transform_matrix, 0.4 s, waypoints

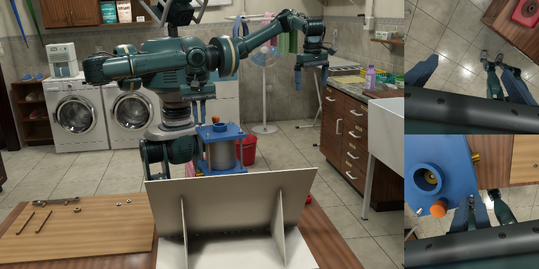R 412 -68 1117, 0 0 -100, -24 -97 0, 12. L 395 406 1168, 0 0 -100, 0 -100 0, 110. Base. Camera 1474 -508 1463, -87 37 -33, 41 91 -6
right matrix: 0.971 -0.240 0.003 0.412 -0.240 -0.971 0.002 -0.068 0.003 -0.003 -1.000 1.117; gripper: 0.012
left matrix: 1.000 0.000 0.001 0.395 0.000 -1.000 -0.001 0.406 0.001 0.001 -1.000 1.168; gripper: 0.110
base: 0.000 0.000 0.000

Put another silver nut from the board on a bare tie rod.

right matrix: 0.971 -0.240 0.004 0.412 -0.240 -0.971 0.002 -0.068 0.004 -0.003 -1.000 1.108; gripper: 0.000
left matrix: 1.000 0.000 0.001 0.395 0.000 -1.000 -0.001 0.405 0.001 0.001 -1.000 1.168
